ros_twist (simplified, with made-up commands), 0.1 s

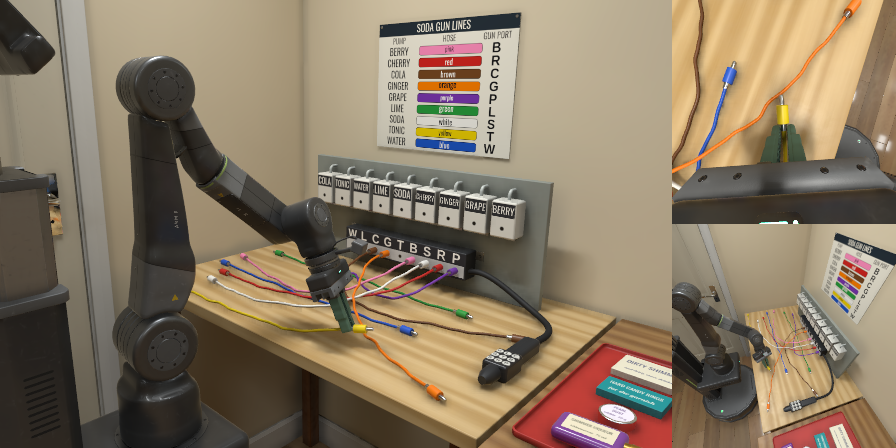R 381 -167 43, 15 -34 -93, -91 -40 0, 9. Base. Camera -368 -861 501, 70 68 -24, 70 -72 1

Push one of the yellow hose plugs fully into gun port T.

twist: {linear: {x: 0.157, y: 0.094, z: 0.050}, angular: {x: 0.05, y: -0.06, z: 0.69}}
gripper: {position: 0.000}
cmd_vel: {linear: {x: 0.000, y: 0.000}, angular: {z: 0.00}}
